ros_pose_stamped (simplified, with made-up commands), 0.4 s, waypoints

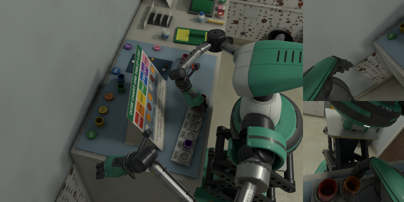R 289 -117 50, -20 -21 -96, -78 62 2, 37, tips 16 22 124, 24 73 125, 6 74 125, -10 43 56, -22 42 51. L 532 380 212, 0 0 -100, -100 0 0, 96, tips 15 12 123, 21 -106 124, 4 -106 125, -13 -107 122, -28 -104 102. Base. Camera 335 755 1172, 13 -59 -79, -97 -25 2
right_pose: {position: {x: 0.2894, y: -0.1170, z: 0.0501}, orientation: {x: 0.433, y: -0.889, z: 0.054, w: 0.138}}
right_gripper: {position: 0.0366}
right_thumb: {thumb_x: 0.0156, thumb_y: 0.0222, thumb_z: 0.1239}
right_index: {index_x: 0.0238, index_y: 0.0733, index_z: 0.1250}
right_middle: {middle_x: 0.0062, middle_y: 0.0743, middle_z: 0.1247}
right_ring: {ring_x: -0.0104, ring_y: 0.0428, ring_z: 0.0562}
right_little: {little_x: -0.0220, little_y: 0.0421, little_z: 0.0512}
left_pose: {position: {x: 0.5320, y: 0.3800, z: 0.2123}, orientation: {x: 0.707, y: -0.707, z: -0.001, w: 0.001}}
left_gripper: {position: 0.0960}
left_thumb: {thumb_x: 0.0151, thumb_y: 0.0120, thumb_z: 0.1231}
left_index: {index_x: 0.0211, index_y: -0.1057, index_z: 0.1242}
left_middle: {middle_x: 0.0040, middle_y: -0.1062, middle_z: 0.1253}
left_ring: {ring_x: -0.0125, ring_y: -0.1069, ring_z: 0.1215}
left_little: {little_x: -0.0281, little_y: -0.1044, little_z: 0.1022}
base: {forward: 0.0000, left: 0.0000, turn_left: 0.000}

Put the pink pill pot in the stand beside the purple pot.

right_pose: {position: {x: 0.2893, y: -0.1171, z: 0.0501}, orientation: {x: 0.433, y: -0.889, z: 0.054, w: 0.138}}
right_gripper: {position: 0.0449}
right_thumb: {thumb_x: 0.0156, thumb_y: 0.0172, thumb_z: 0.1240}
right_index: {index_x: 0.0238, index_y: 0.0771, index_z: 0.1250}
right_middle: {middle_x: 0.0061, middle_y: 0.0781, middle_z: 0.1247}
right_ring: {ring_x: -0.0103, ring_y: 0.0404, ring_z: 0.0641}
right_little: {little_x: -0.0212, little_y: 0.0395, little_z: 0.0582}
left_pose: {position: {x: 0.5321, y: 0.3801, z: 0.2123}, orientation: {x: 0.707, y: -0.707, z: -0.001, w: 0.001}}
